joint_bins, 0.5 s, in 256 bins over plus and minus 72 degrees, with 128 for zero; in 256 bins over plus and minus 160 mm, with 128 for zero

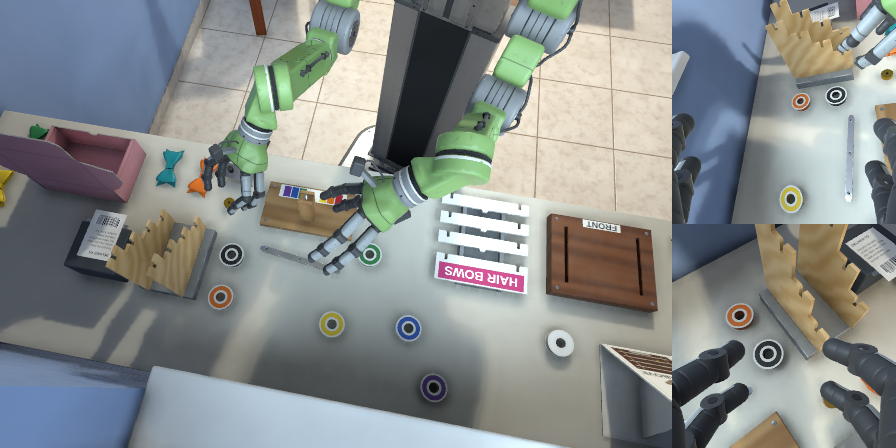R joints -7 -18 46 92 16 -99 141, 577 -204 202, 62 -17 -77, -27 -96 -1, 57, tips 18 -36 147, 18 37 147, -18 36 147, -18 -36 147. L joints -2 -12 55 88 68 -107 60, 578 37 319, 55 -57 -61, -84 -35 -42, 126, tips 18 74 147, 18 -74 147, -18 -74 147, -18 74 147. Torso joints 760. Base. Camera 801 170 1013, -32 -17 -93, -49 87 1

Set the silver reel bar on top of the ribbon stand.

128 129 128 127 128 128 128 115 128 128 128 128 128 128 128 128 128 128 128 128 128 129 128 127 128 128 128 255 128 128 128 128 128 128 128 128 128 128 128 128 128 117 105 119
